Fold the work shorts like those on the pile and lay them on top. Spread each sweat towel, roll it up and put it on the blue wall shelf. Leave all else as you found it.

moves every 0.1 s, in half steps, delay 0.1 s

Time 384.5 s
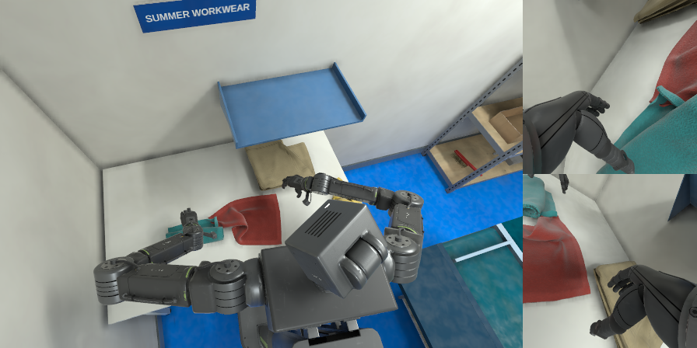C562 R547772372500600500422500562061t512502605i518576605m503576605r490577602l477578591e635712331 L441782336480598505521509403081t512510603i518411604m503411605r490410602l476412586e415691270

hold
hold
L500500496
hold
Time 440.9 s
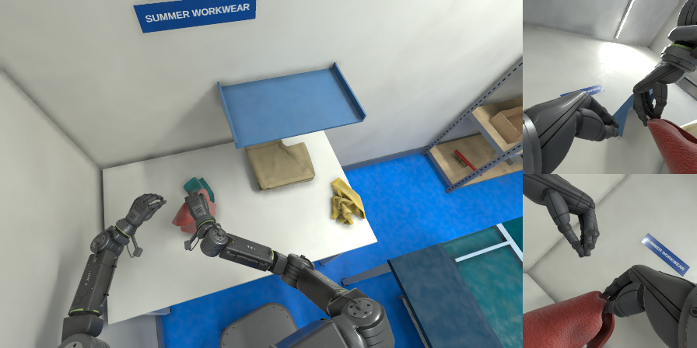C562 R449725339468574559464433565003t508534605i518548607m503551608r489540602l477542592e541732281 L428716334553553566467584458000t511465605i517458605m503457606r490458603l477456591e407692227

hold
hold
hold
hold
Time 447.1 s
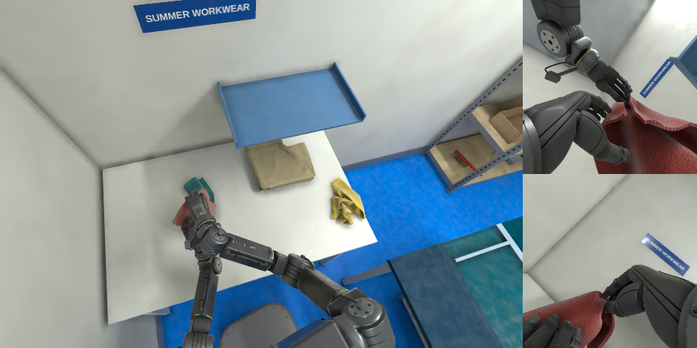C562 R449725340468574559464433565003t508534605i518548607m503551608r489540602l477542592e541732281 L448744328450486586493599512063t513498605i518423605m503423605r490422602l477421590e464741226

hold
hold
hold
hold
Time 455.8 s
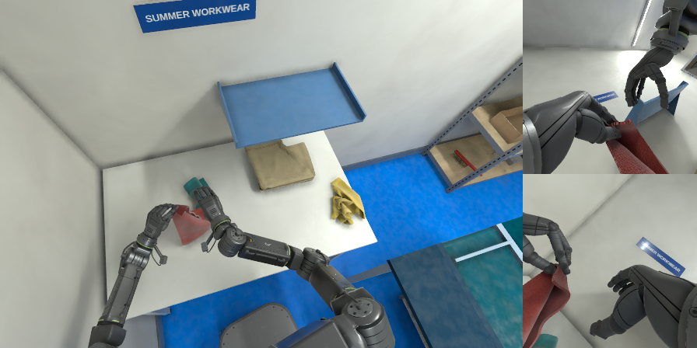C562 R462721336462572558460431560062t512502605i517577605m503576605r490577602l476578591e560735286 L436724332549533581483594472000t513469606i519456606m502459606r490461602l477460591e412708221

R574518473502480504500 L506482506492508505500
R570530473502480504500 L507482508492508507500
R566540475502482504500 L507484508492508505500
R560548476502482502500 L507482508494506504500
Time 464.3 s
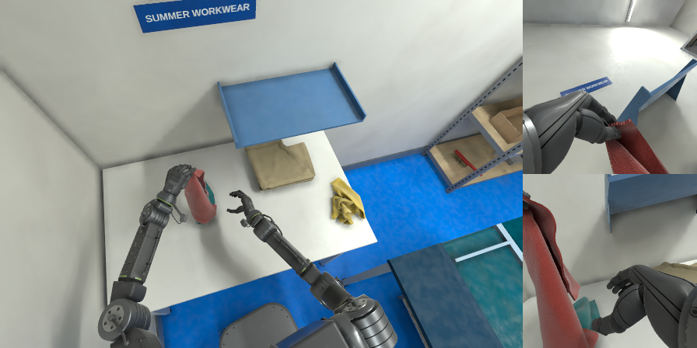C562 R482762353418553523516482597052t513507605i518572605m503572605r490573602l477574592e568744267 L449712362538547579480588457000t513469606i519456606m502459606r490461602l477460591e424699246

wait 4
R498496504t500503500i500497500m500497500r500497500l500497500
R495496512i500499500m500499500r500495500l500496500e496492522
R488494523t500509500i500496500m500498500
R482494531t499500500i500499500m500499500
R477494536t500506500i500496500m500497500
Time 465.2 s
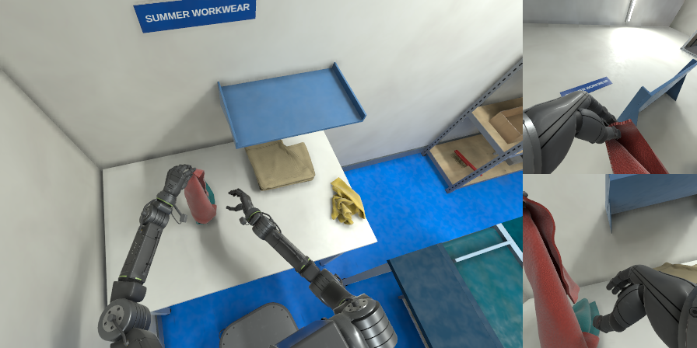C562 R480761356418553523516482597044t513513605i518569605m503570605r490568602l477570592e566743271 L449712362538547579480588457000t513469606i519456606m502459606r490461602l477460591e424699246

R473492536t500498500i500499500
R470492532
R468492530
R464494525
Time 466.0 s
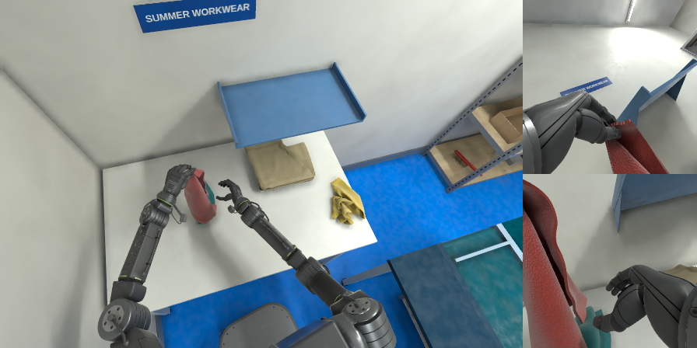C562 R468760365418553523515482597044t513511605i518568605m504568605r490568602l477570592e553737279 L449712362538547579480588457000t513469606i519456606m502459606r490461602l477460591e424699246

R454498497
R454498499
R456498503e453476515
R459498513e456468527
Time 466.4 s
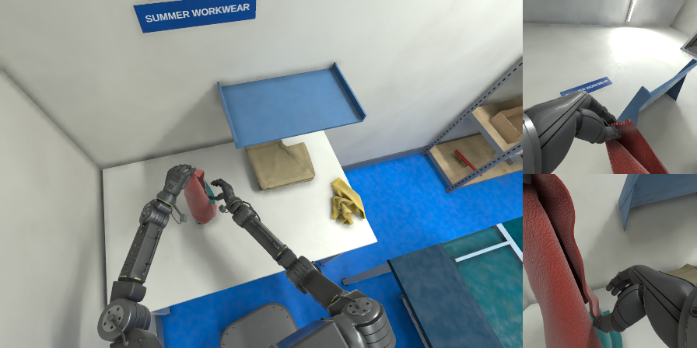C562 R460760366418553523515482597044t513511605i518568605m504568605r490568602l477570592e545735279 L449712362538547579480588457000t513469606i519456606m502459606r490461602l477460591e423699246

R463498521e458462533
R472498522e462462533 L504498498
R481496519e470466528
R491496513e481476519
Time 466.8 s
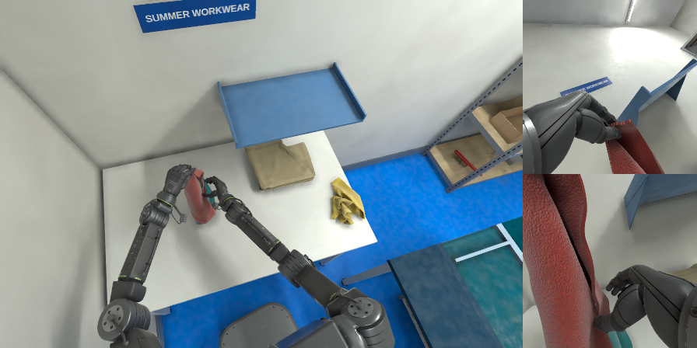C562 R454760369418553523515482597044t513511605i518568605m503568605r490568602l477570592e539729284 L449712363538547579480588457000t513469606i519456606m502459606r490461602l477460591e423700246

hold
hold
hold
hold
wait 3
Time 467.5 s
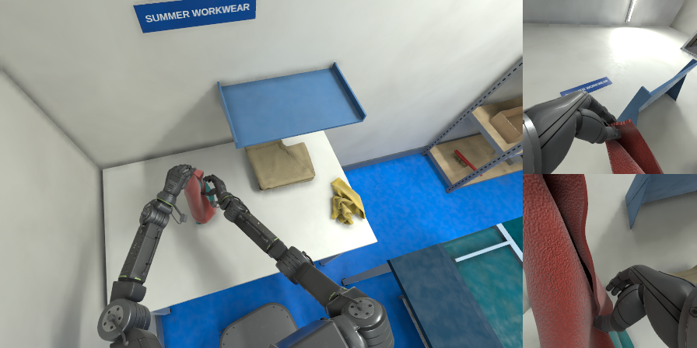C562 R453760370418553523516482597044t513511605i518568605m503568605r490568602l477570592e538728285 L449712362538547579480588457000t513469606i519456606m502459606r490461602l477460591e423700246

R501498492
R503498488
R503498484
R503496482e510504499
R501498482e510504503
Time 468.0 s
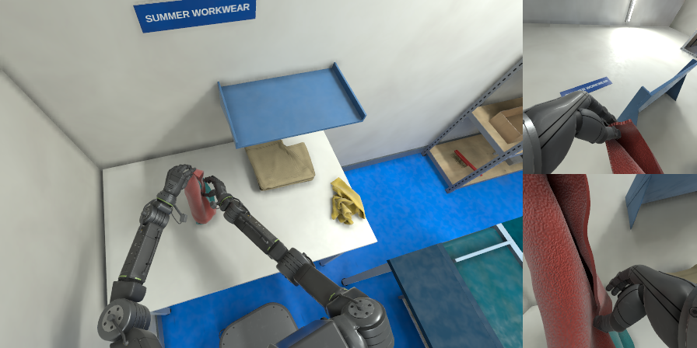C562 R453760368418553523516482597044t513511605i518568605m503568605r490568602l477570592e539730284 L449712362539547579480588457000t513469606i519456606m502459606r490461602l477460591e423700246

R501496484e510502503
hold
hold
hold
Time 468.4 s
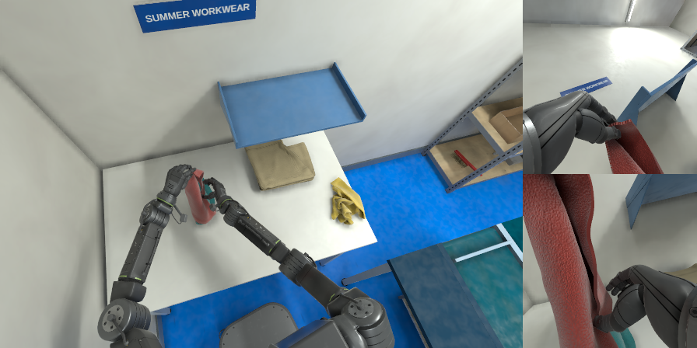C562 R453760366418553523516482597044t513511605i518568605m504568605r490568602l477570592e541730284 L450712362538547579480588457000t513469606i519456606m502459606r490461602l477460591e423700246

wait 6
R500500500499490508500
R498500502499480514500
R498500504499474518500
R498500504499470520500
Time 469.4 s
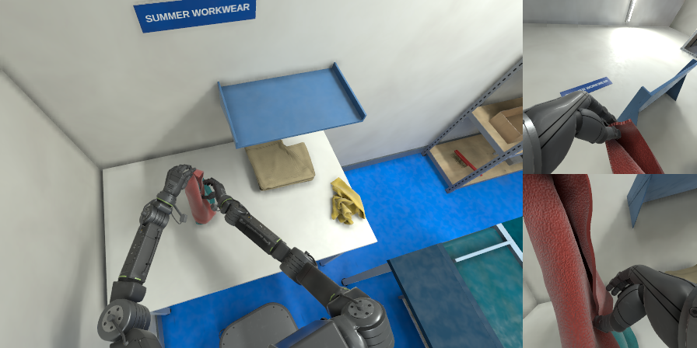C562 R452760366415549517510483598044t513511605i518568605m503568605r490568602l477570592e543729287 L449712362539547579480588457000t513469606i519456606m502459606r490461602l477460591e423700246

R500502504499470520500
R502500506499472520500
R502498504499480514500
hold
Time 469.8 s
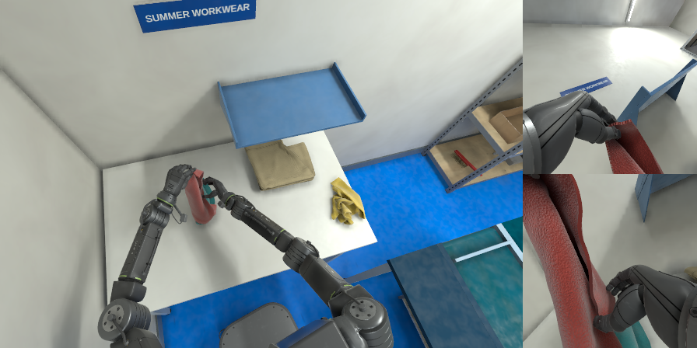C562 R451760367408539502496484599044t513511605i518568605m503568605r490568602l477570592e543723294 L450712363538547579480588457000t513469606i519456606m502459606r490461602l477460591e423700246

hold
hold
hold
hold
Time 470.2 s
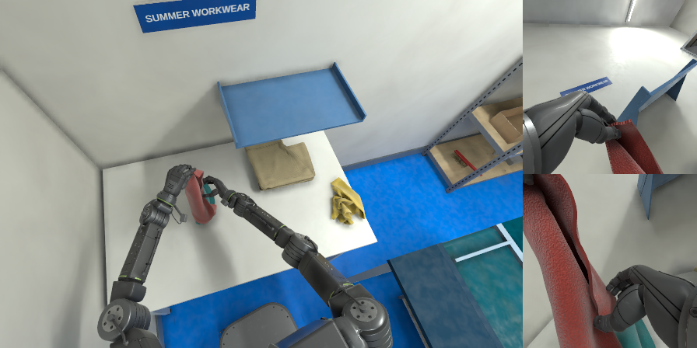C562 R452760367407537499493484598044t513511605i518568605m503568605r490568602l477570592e542722295 L450712362538547579480588457000t513469606i519456606m502459606r490461602l477460591e423700246

hold
hold
R504496494
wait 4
R501498492t500505500i500495500m500495500r500495500l500495500
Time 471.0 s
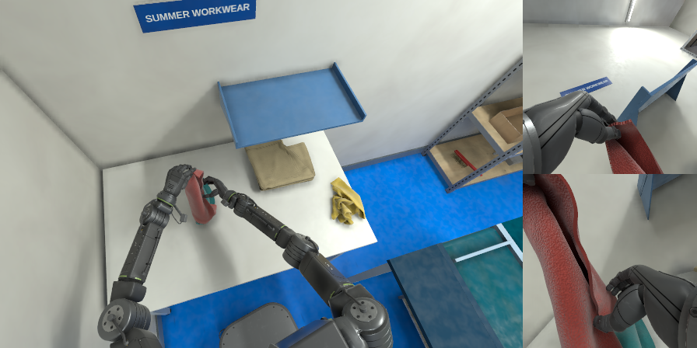C562 R452760367407537499493484598044t513511605i518568605m503568605r490568602l477570592e543722295 L450712362538547579480588457000t513469606i519456606m502459606r490461602l477460591e423700246

R503498486
R503498486t500505500i500495500m500495500r500495500l500495500
R505498486t500505500i500494500m500495500r500494500l500495500
R503498488t500504500m500495500r500494500l500495500
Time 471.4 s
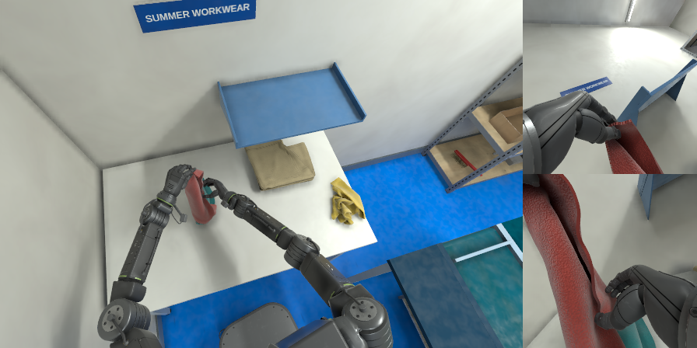C562 R452760365407538499493484598032t513516605i518561605m504562605r490561603l477563592e545724294 L450712362539547579480588457000t513469606i519456606m502459606r490461602l477460591e423700246

R503500490t500505500i500494500m500495500r500494500l500495500
R503498490t500505500i500494500m500495500r500494500l500495500
R503500490t500505500i500494500m500495500r500494500l500495500
R503498490t500505500i500494500m500495500r500494500l500495500
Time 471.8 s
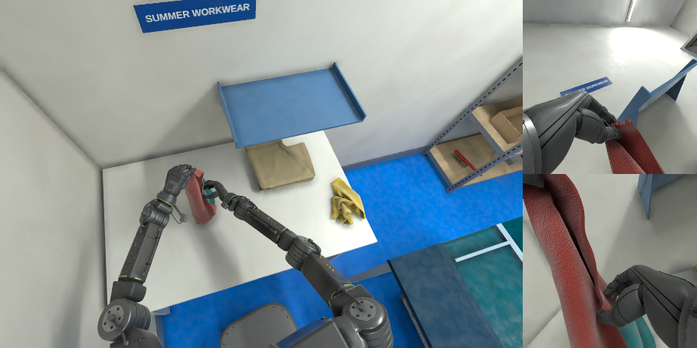C562 R452761364407538499493484598020t513522605i518554606m504555605r490554603l477557592e546725293 L449712362538547579480588457000t513469606i519456606m502459606r490461602l477460591e423700246

R503498490t500505500i500494500m500495500r500494500l500495500
R505498490t500506500i500494500m500495500r500494500l500495500
R503500490t500506500i500493500m500495500r500494499l500495500
R503500490t500507500i500493500m500495500r500494499l500495500
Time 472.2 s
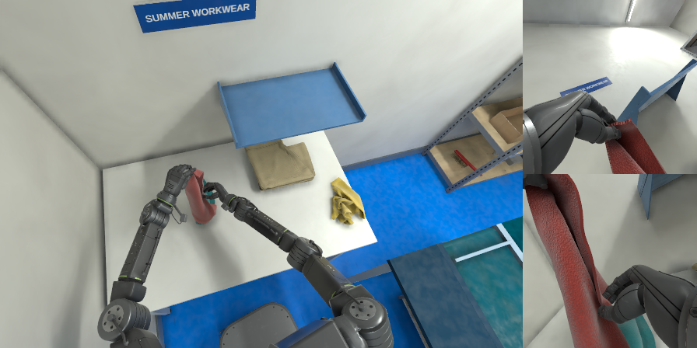C562 R452761363407538499493484598009t513527605i518548606m504550606r490546602l477551592e547726292 L450712362538547579480588457000t513469606i519456606m502459606r490461602l477460591e423700246

R503500490t500508499i500492498m500494499r500495500l500495500
R503498492t499509499i500491497m500494499r500496500l500495500
Rt499506499i500495499m500494500r500495500l500494500
Rt500506498m500494499l500494500
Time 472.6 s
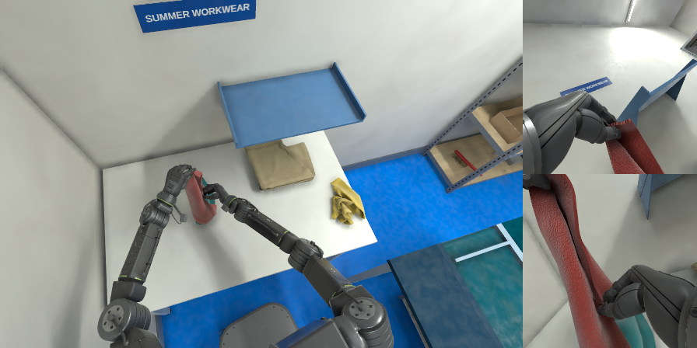C562 R452761362407538499493484598003t513527606i518542605m503545606r490540602l476544592e548727292 L450712362538547579480588457000t513469606i519456606m502459606r490461602l477460591e423700246

Rm500493499
Rt501515496i499493498m500498498
Rt502527490i498488495m501496497
Rt504537482i497482491m501493495
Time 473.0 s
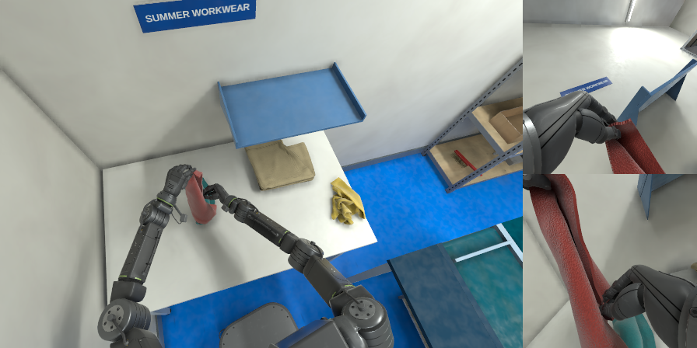C562 R452761362407537499493484598000t513529606i518542605m503542606r490538602l476540592e548727292 L450712362538547579480588457000t513469606i519456606m502459606r490461602l477460591e423700246

Rt505539480i497481490m501491495
hold
Ri497480490
hold
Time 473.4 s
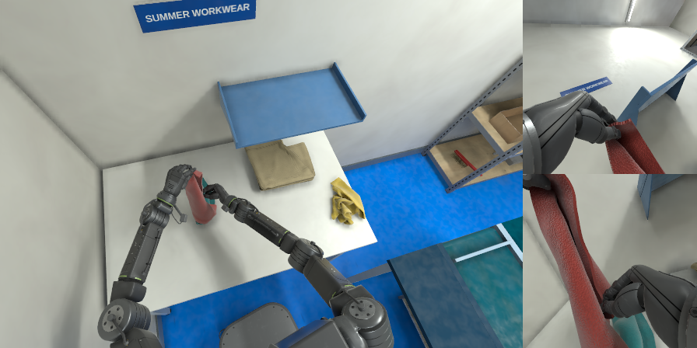C562 R452761362407537499493484598000t513531606i519543606m506544606r490538602l476540592e548727292 L450712362538547579480588457000t513469606i519456606m502459606r490461602l477460591e423700246

hold
hold
hold
hold
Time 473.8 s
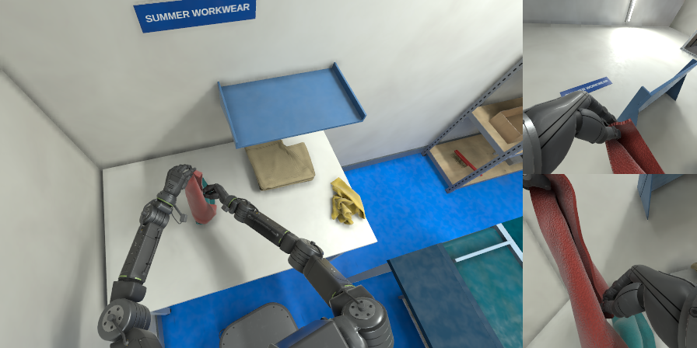C562 R452761362407537499493484598000t513531606i518543606m506544606r490538602l476540592e548727292 L450712362538547579480588457000t513469606i519456606m502459606r490461602l477460591e423700246

hold
hold
hold
hold
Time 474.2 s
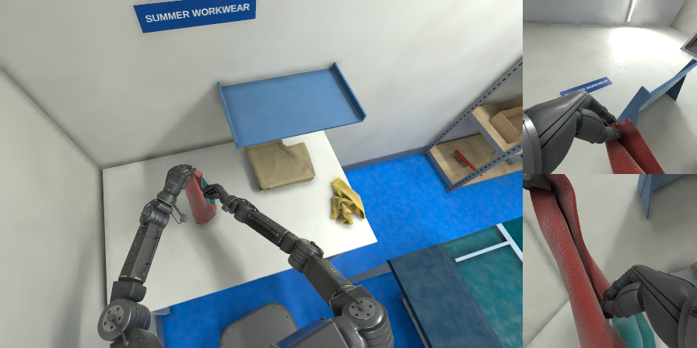C562 R452761362407537499493484598000t513531606i518543606m506544606r490538602l476540592e548727292 L450712362538547579480588457000t513469606i519456606m502459606r490461602l477460591e423700246

hold
hold
hold
hold
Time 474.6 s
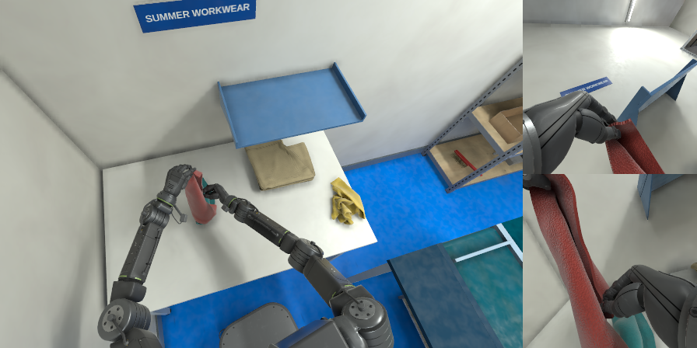C562 R452761362407537499493484598000t513531606i518543606m506544606r490538602l476540592e548727292 L450712362538547579480588457000t513469606i519456606m502459606r490461602l477460591e423700246

hold
hold
hold
hold
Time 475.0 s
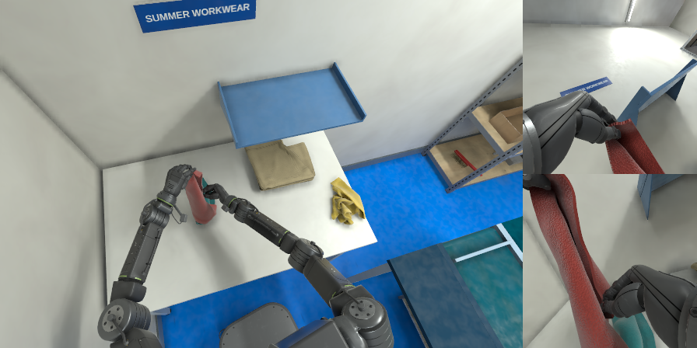C562 R452761362407537499493484598000t513531606i518543606m506544606r490538602l476540592e548727292 L450712362538547579480588457000t513469606i519456606m502459606r490461602l477460591e423700246

hold
hold
hold
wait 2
R512494497504500498500 L499498492
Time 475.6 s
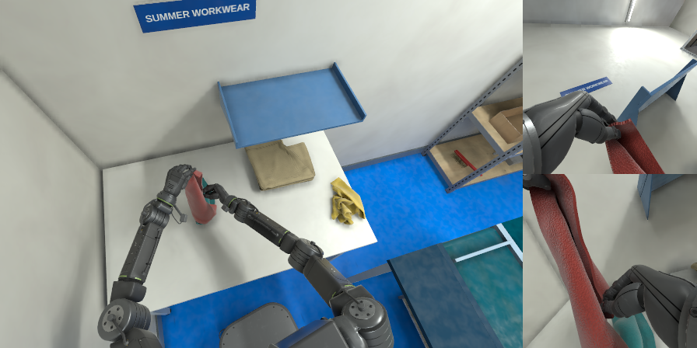C562 R452761362407537499493484598000t513531606i518543606m506544606r490538602l476540592e548727292 L450712362538547579480588457000t513469606i519456606m502459606r490461602l477460591e423700246

R522488496508502495500 L497498488
R538482495512502493500 L495500482
R548474497515504491500 L492500476
R554472494517504489500 L488502475500502502500
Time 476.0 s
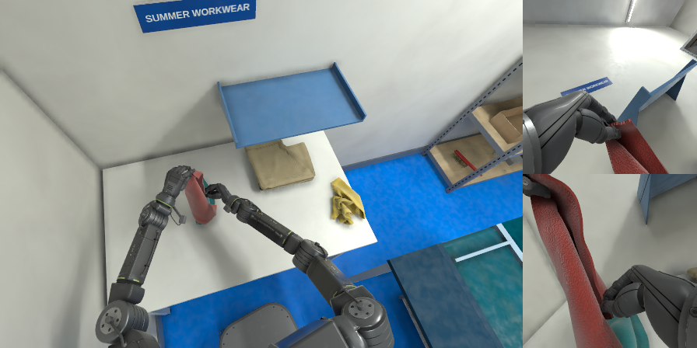C562 R457759362409541503494479598000t513531606i518543606m506544606r490538602l476540592e555729291 L448712360538547579480588457000t513469606i519456606m502459606r490461602l477460591e422700244

R554470494519504489500 L484502475498504502500
R550468492521506488500 L480504477498506502500
R543468491521506488500 L480504479498506500500
R535468489521506488500 L478504479498506500500
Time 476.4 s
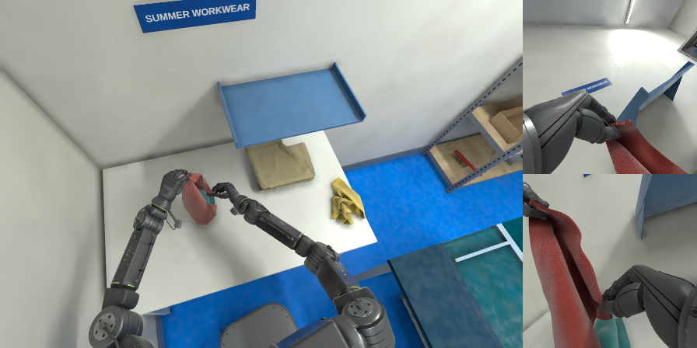C562 R466754361412546511495468595000t514531606i518543606m506544606r490538602l476540592e564732289 L446713357540548578478588457000t513469606i519456606m502459606r490461602l477460591e419699241

R527468486521504488500 L478502479498506500500
R517468485521504486500t504536480 L478504479498506502500
R511470483519504487500 L481504481
R505476488513504491500 L485502485
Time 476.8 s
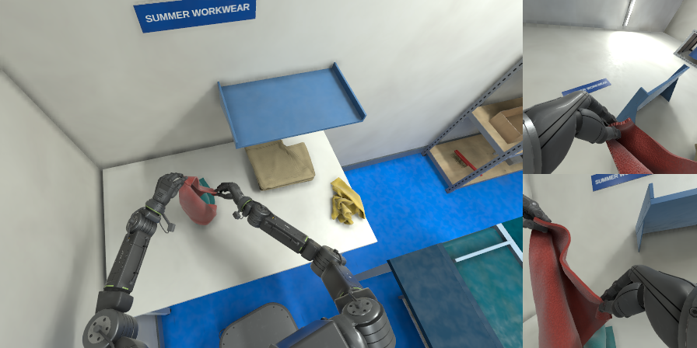C562 R469749360416551519494458591000t514531606i518543606m506544606r490538602l476540592e569734287 L442714354542549576476587457000t513469606i519456606m502459606r490461602l477460591e417697239

R503486492508502495500 L493500490500502500500
hold
hold
hold
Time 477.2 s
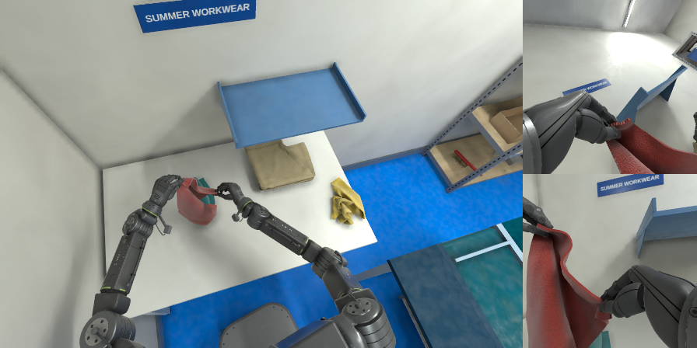C562 R469748359418553521494455589000t514531606i518543606m506544606r490538602l476540592e569734286 L441714353543549576476587457000t513469606i519456606m502459606r490461602l477460591e416697239

hold
hold
hold
R500500500
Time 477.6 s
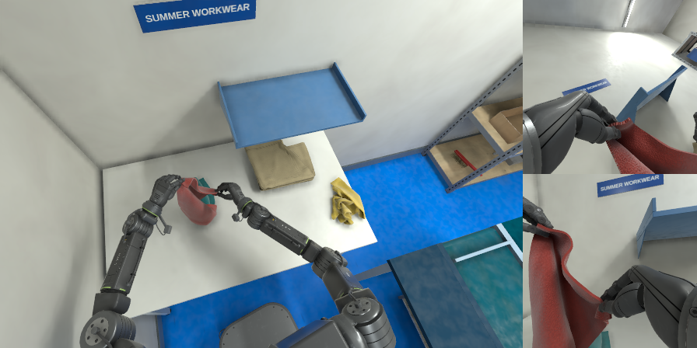C562 R469748359418552521494455589000t514531606i518543606m506544606r490538602l476540592e569734286 L441714353543549576476587457000t513469606i519456606m502459606r490461602l477460591e416697239

hold
hold
R502498498
hold
hold
